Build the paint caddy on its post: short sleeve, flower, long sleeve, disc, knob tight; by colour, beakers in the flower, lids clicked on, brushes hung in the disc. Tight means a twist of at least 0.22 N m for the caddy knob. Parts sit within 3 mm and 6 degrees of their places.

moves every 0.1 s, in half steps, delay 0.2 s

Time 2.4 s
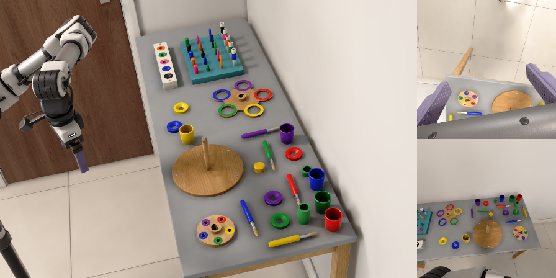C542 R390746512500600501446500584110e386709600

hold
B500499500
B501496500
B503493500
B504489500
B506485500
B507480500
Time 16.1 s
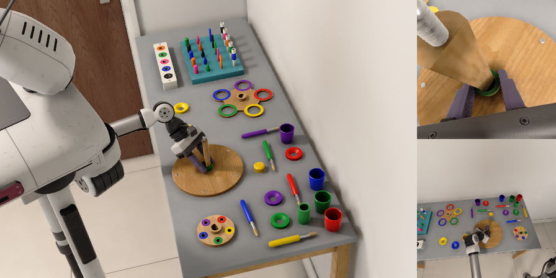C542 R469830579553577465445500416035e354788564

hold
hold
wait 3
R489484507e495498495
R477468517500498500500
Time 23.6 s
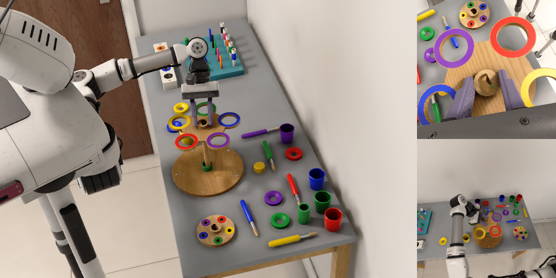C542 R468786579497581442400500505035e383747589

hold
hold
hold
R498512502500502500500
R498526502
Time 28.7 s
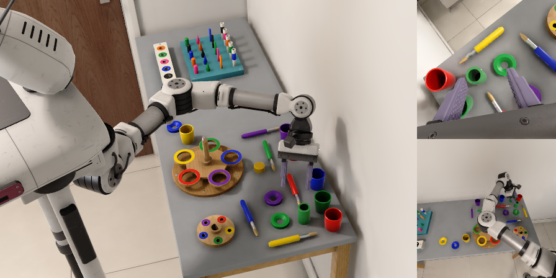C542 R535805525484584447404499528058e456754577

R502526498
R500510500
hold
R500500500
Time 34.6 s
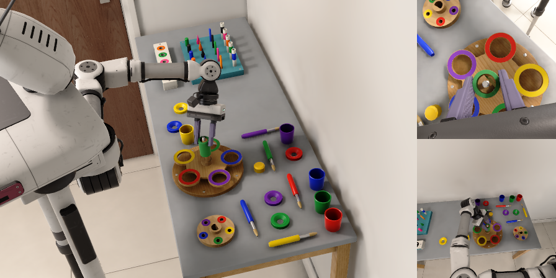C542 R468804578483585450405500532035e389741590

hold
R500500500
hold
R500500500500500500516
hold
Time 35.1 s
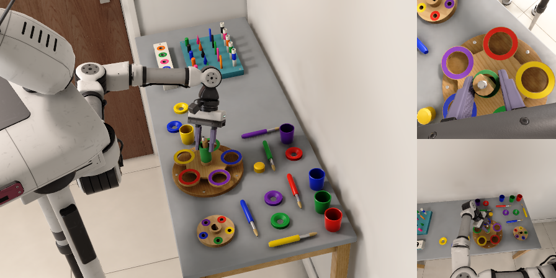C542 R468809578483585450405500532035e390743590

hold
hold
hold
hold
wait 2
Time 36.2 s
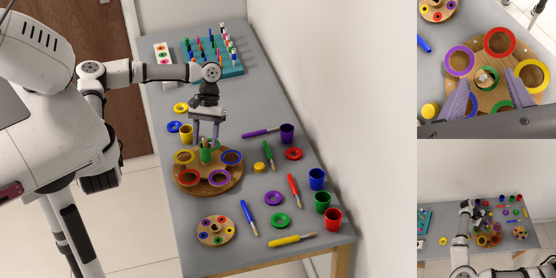C542 R468804580483585450405500533051e390741590

R488430426500542500505
R488452397500554500500
R490482383500560500500e544480502
R495518380500564500500e566498505
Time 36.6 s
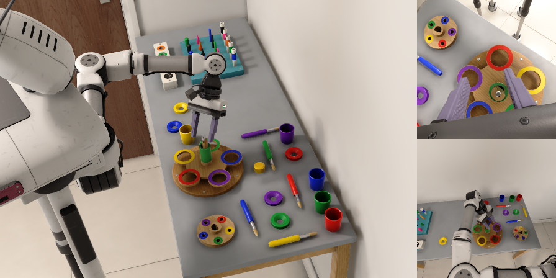C542 R467790570472585456416500554052e392734590

R501542381500566500500e582512508
R509556382500566498500
R516556385500566498500
R520562390498564498500
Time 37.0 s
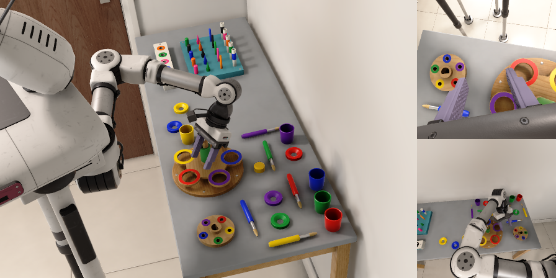C542 R466795546455586474448499586056e404733591

R521566394498558498500
R520568406498550498500
R517564422500540498500
R511556451500524498500
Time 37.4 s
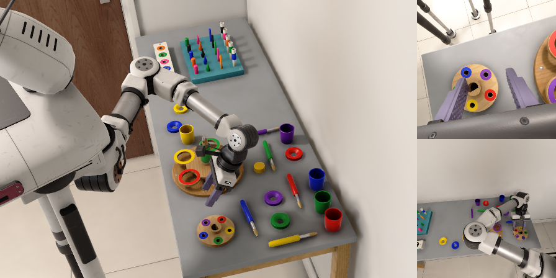C542 R470808523449586495490500599056e431740588

R505546479
R501526496
hold
hold
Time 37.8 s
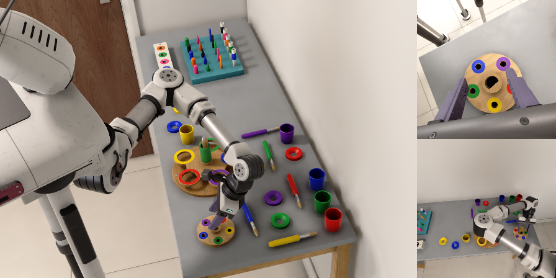C542 R472818515450586503505500600056e446748583

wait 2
R501512504500502500500
R501526506
R501538506
R501540504
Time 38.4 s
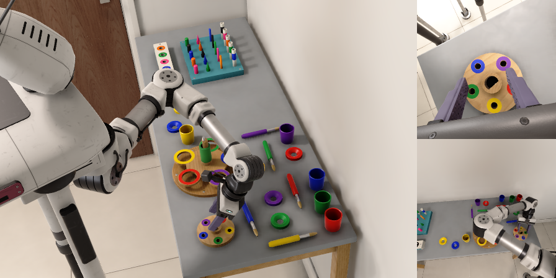C542 R472819515450587502505500600056e446749583

R500534500
R500526500
R500514500
hold
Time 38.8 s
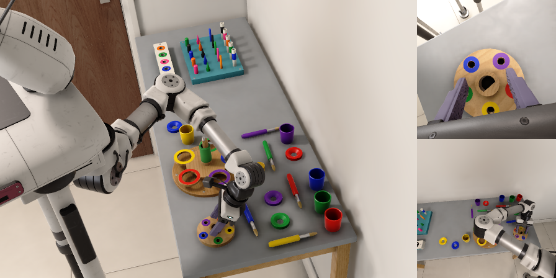C542 R472827516450586503505500600056e447753582

hold
R500500500500500500471
hold
hold
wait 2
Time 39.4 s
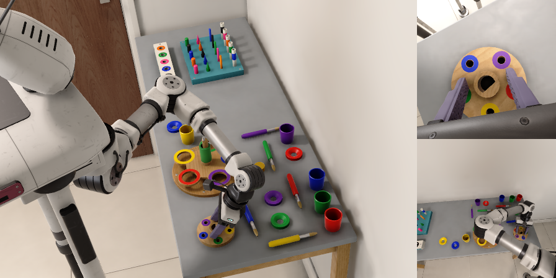C542 R472829516450587503505500600056e447753582

hold
hold
hold
R500480500500498500500
R499460504500490500500
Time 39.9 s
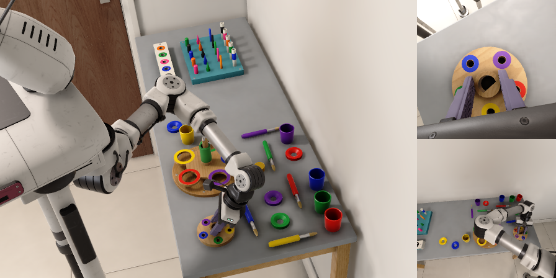C542 R472829516450587503505500600035e447753582

R498440516500470500500
R498430528500448500500
R497430532500436500500
R499434534500434502500
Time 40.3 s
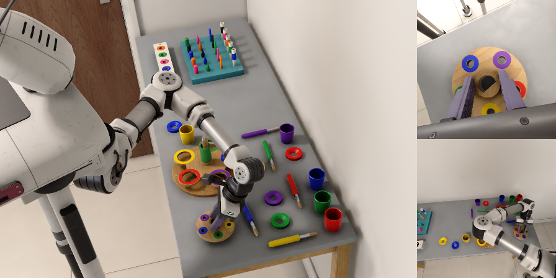C542 R472822517450587498496500600035e443750584

R499438532498434502500
R501442533498434500500
R499446532500434500500e410468509
R499448534500434502500e411462503
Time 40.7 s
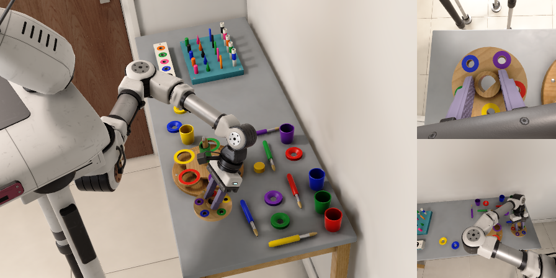C542 R472808524456587476452500588035e424743590

R501450536500434502500
R503454539500434500500
R502456541500434500500
R500456542500434500500
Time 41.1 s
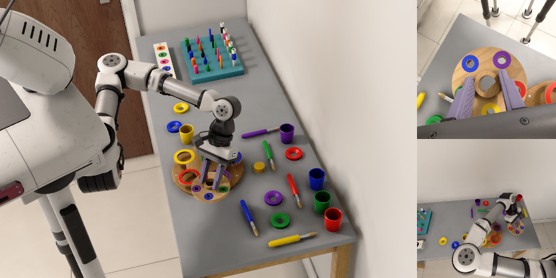C542 R472798531472587459417500556035e405736591

R502456543498434500500
R502458545498434500500
R503460547500434500500e421466471
R503464551500434500500e428460466
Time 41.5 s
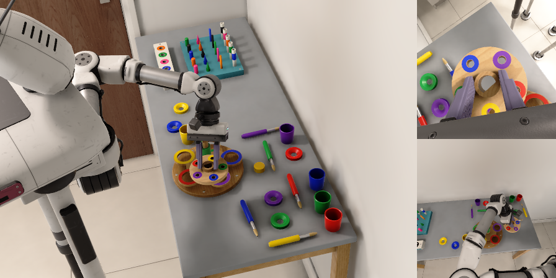C542 R472788539494587450401500512035e387731588

R500470559500434500500
R499476564500434500500
R496484568500434500500
R496494572500434500500
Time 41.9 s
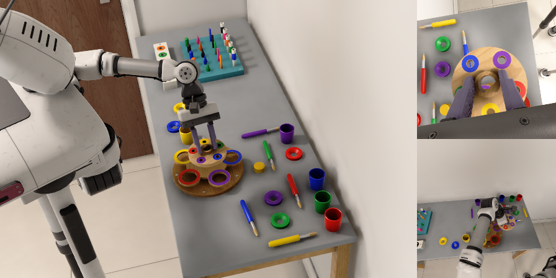C542 R473782548515587452404500471035e372724582

R493504576500434500500
R491512579500434500500e458486468
R489522579500436500500e463502475
R490530573500444500500
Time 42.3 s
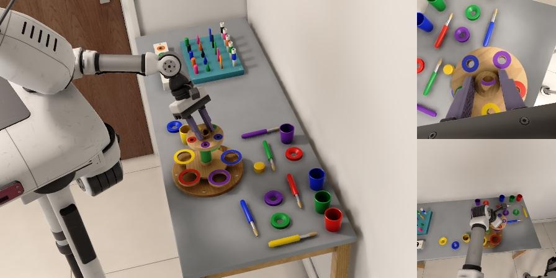C542 R472779564537587466433500426035e360719574

R493536548500464500500
R497536520500482500500
R500524502
R500510500
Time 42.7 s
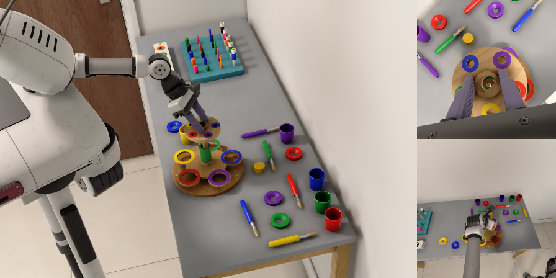C542 R470785578547587482465499406035e355719570

hold
hold
R500514498502500500500
R500530498504500501500
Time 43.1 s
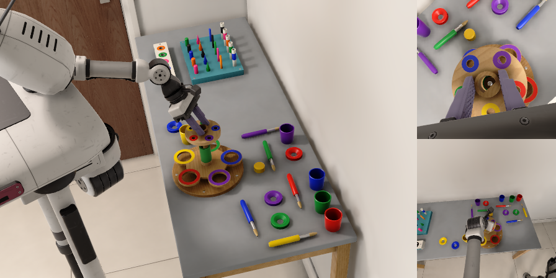C542 R470788579547586483467500405035e355719570

R500534498
R498530500
R500526500
R500526500
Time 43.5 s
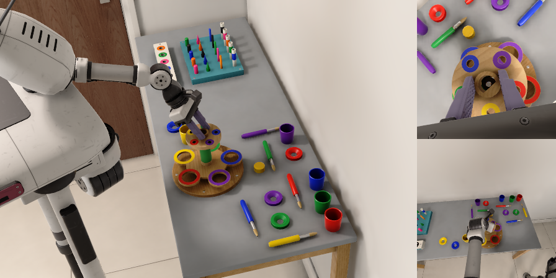C542 R470793579547587485467501405035e356720571

R500526500
R500528500
R500518500
hold
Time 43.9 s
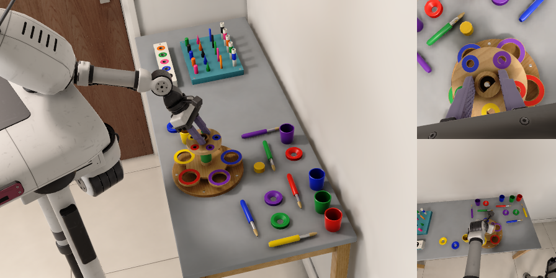C542 R470799579547587485467501405035e356722572

hold
R500500498500500502515
hold
hold
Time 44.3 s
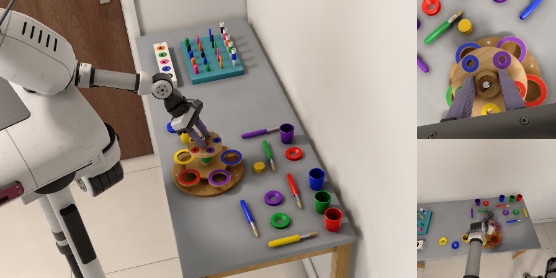C542 R470801579547587485467501405035e357723573

hold
hold
hold
hold
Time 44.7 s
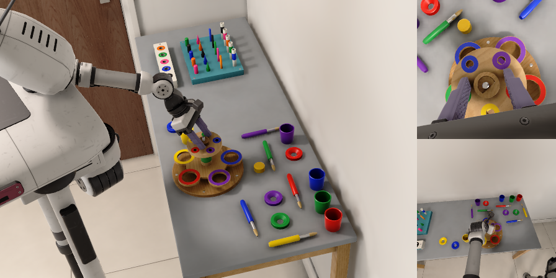C542 R470801579546587485467501405050e357723573

hold
R489482505
R485466508
R501458506501494504500
R530464504503486508500e533466511
R560474503504478515500e566480536
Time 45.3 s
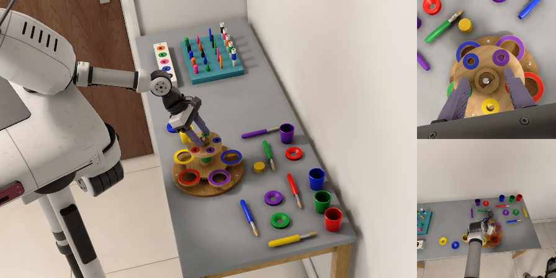C542 R468798579546587485467501405050e355722571

R577484499503470519506e588498551
R583496496503466521500e605506555
R579508495501464522500e612514552
R574522494501466522500e615516545
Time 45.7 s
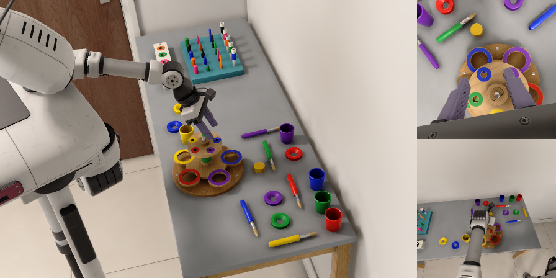C542 R478792580539592493481501402050e367718577

R567532495499466522500e617506531
R561542497499466522500e616500521
R557550498497464522500e611504514
R553560497495466521500e610514510
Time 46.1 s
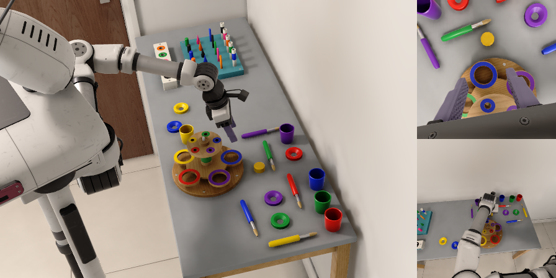C542 R494796579525597502506500400056e390720586

R551568497495466521500e606526505
R545576496493468519500
R537580495493470517500
R521572497494480511500
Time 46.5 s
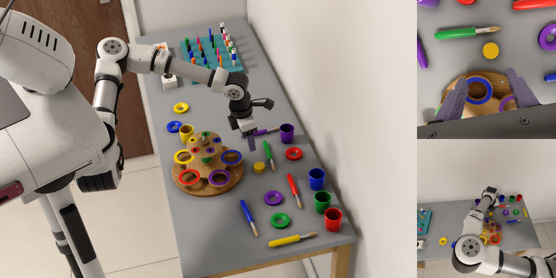C542 R505807578509600503530500405056e413723588

R508554497499490506500
R500530500
hold
hold
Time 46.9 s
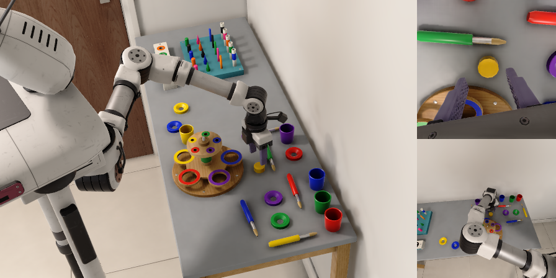C542 R510822578500600500544500410056e426731588

hold
hold
R502512498498500500500
R503524496
R503536496
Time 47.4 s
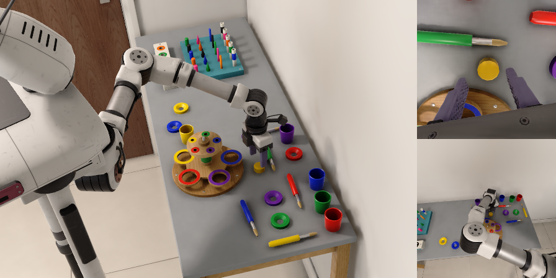C542 R510823577500600500544501410056e426732588

R500538498500500498500
R500534498
R500524500
R500512500
